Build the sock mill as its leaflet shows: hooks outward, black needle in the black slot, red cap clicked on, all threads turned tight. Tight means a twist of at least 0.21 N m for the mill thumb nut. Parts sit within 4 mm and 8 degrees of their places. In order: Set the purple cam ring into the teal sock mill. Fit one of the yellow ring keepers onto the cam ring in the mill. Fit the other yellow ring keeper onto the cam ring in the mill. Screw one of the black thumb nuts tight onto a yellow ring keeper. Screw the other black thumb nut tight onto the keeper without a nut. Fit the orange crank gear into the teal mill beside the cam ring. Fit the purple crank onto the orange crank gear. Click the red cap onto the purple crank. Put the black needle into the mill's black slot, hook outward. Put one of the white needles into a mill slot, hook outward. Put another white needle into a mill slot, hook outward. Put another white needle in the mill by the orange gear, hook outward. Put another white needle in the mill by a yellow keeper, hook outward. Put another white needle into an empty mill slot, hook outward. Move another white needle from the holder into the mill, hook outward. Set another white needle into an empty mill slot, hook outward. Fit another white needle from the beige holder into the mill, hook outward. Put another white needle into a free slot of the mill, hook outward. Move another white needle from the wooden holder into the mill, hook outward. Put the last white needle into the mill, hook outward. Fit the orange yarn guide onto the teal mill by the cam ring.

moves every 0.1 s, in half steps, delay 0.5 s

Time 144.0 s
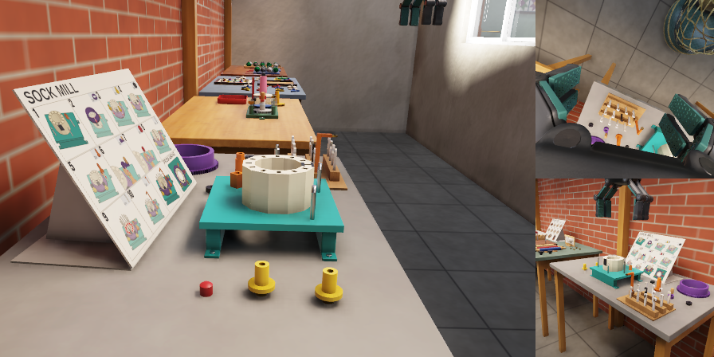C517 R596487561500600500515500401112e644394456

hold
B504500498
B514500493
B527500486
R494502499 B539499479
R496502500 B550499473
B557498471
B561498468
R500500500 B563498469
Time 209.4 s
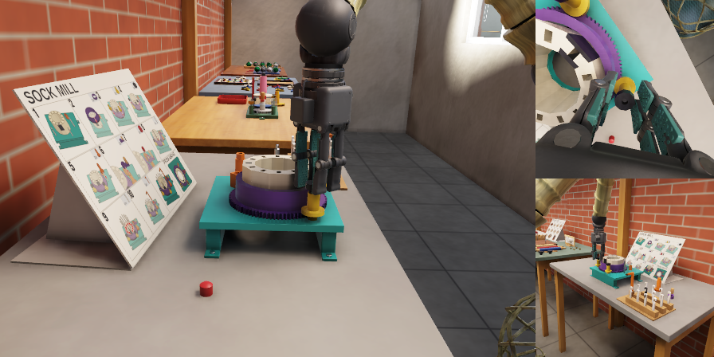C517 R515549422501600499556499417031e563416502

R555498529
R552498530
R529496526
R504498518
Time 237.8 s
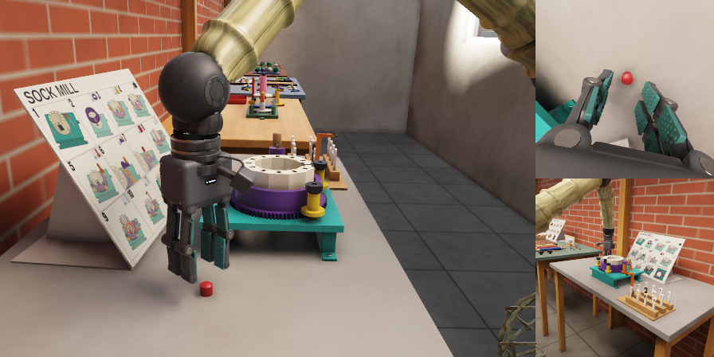C517 R474569391500600499429500429043e544442461

hold
hold
hold
R500516500500500500497
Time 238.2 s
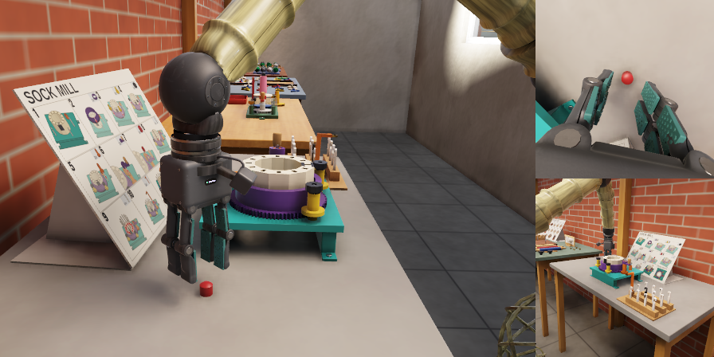C517 R474569391500600499429500429043e544441461

R500532500500500500489
R500538500
R500528500
R500514500e493512505
R500504500e496506507
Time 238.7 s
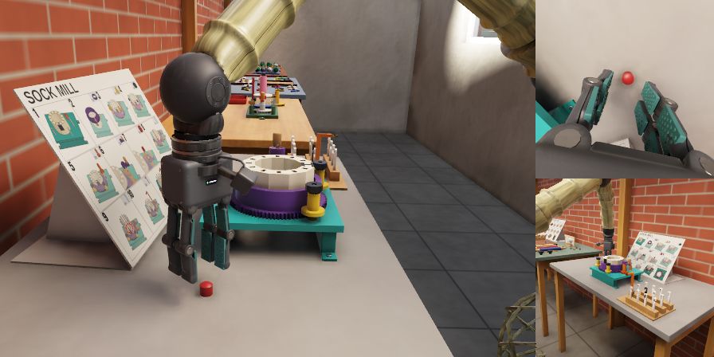C517 R474569391500600499429500429043e543442460

Re499500502
R503500499500500500476
hold
R500500500
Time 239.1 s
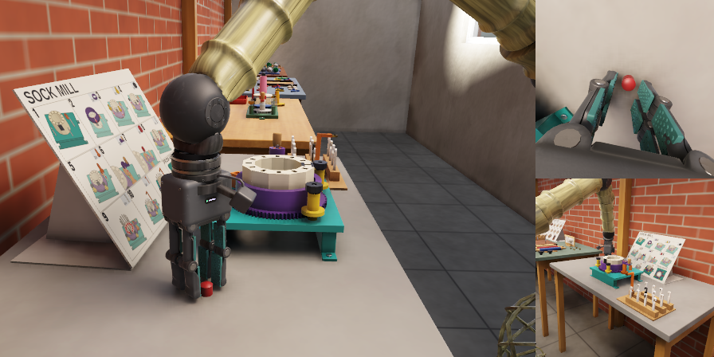C517 R474576391500600499429500429032e542446460

hold
hold
hold
R500496500
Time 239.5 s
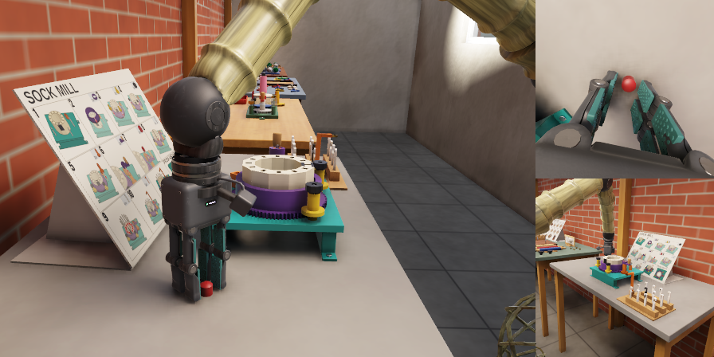C517 R474576391500600499429500429020e541446460

R502486501
R503456506500496500500
R505422515500488500500
R511402534500476500500e526444559
R519402552500464500500e527444582
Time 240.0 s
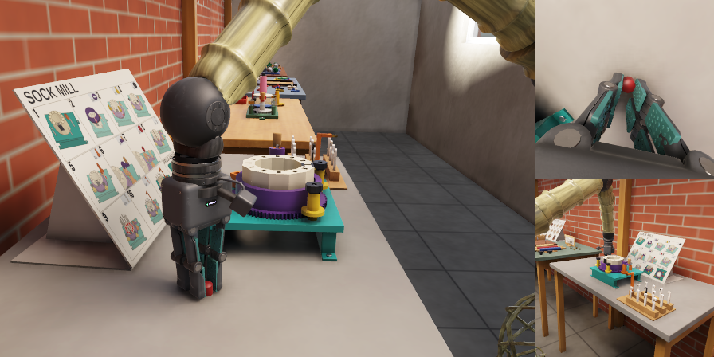C517 R474576391500600499429500429016e541446460

R524414567499454497500
R528422576501448498500
R529438579501446498500
R529446579501444498500e523476605
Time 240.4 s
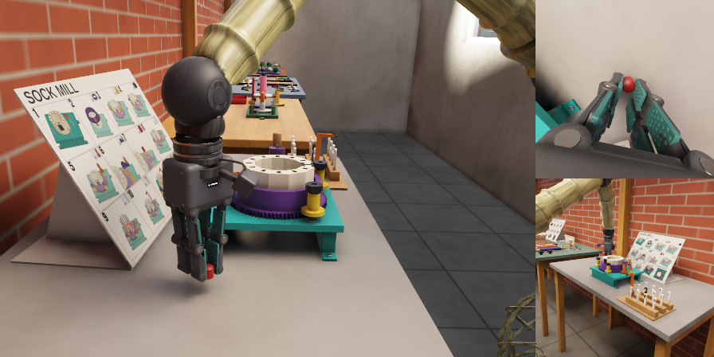C517 R475565394500600499434499425016e546437466

R528458580501444498500e520488606
R528464580501444498500e523492601
R531470580501444498500e524496599
R530474577501444498500e525502597
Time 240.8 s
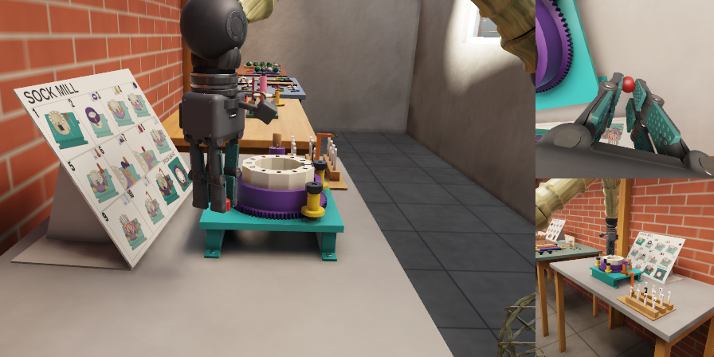C517 R480547408499600499463499407016e552426487

R529480579501444498500e526506595
R528482580500444500500e529510595
R529486579500444500500e530514593
R530490577501446498500e529520590
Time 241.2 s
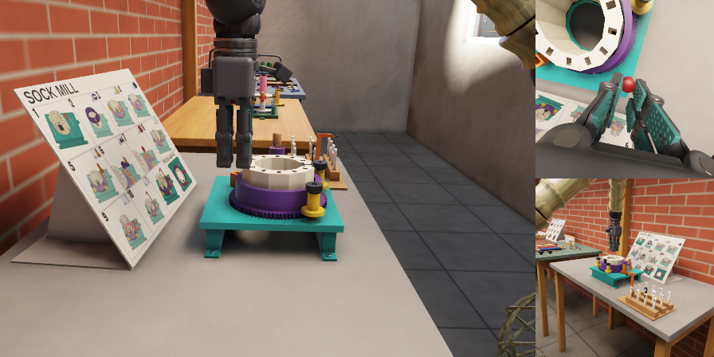C517 R486538425500600499504499400016e557424509

R528498576501446498500e528524588
R526504575501446498500e529526583
R526514568501452498500e526530572
R521524556500460500500e519530559
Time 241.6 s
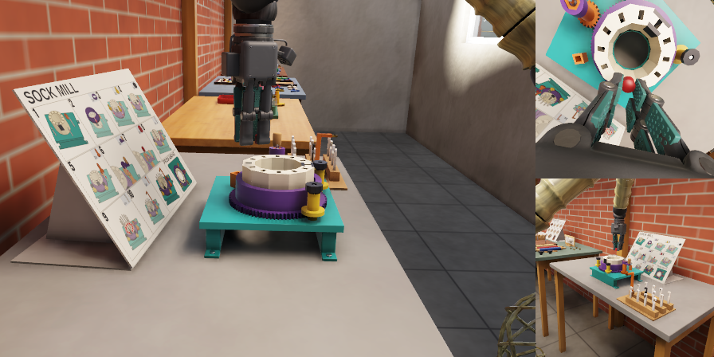C517 R492533442500600499545499411016e564426530

R512532535500474500500e507524536
R507534516e497516514
R502524504502496501500e493508501
Re497502498
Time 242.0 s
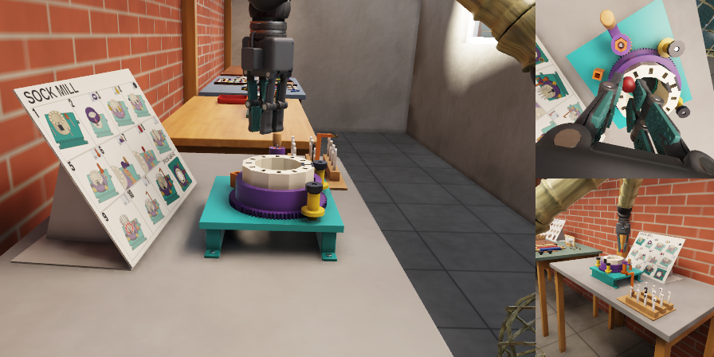C517 R498533459500600499576499435016e570432548

R501500498500500500500
hold
hold
R500502500
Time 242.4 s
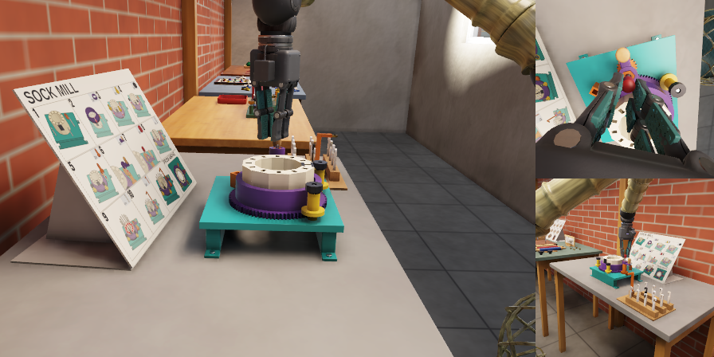C517 R501540466500600499586499448016e570436553

R502506501502500501500
R502510501
R501514498
R501518498
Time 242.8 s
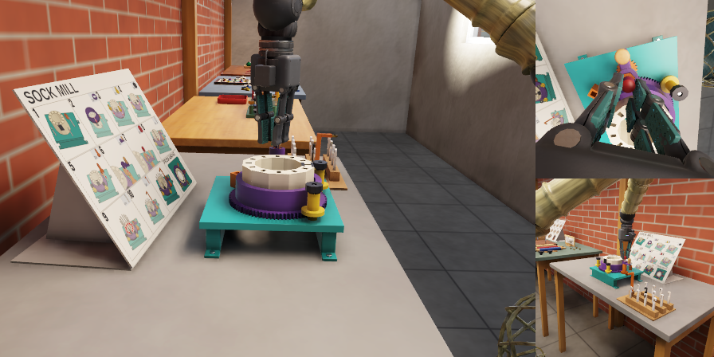C517 R501540466500600499586500449016e570436553

R500522500
R500518500
hold
hold
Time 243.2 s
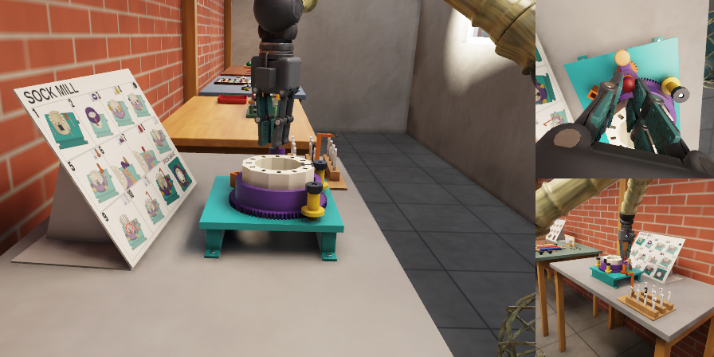C517 R501542466500600500586500449016e569436552

R500508500
R500498500
hold
hold
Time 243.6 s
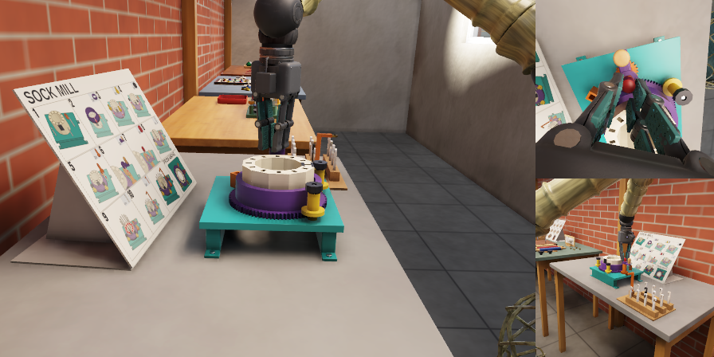C517 R501543466500600501586501449016e569436551

R500498500500500500510
R500500500500502500507
Re497504501
hold
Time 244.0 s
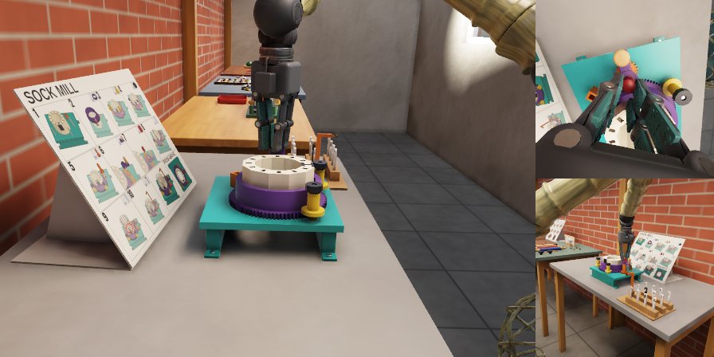C517 R501543466500600500586500449016e569436552

hold
hold
hold
R501488498
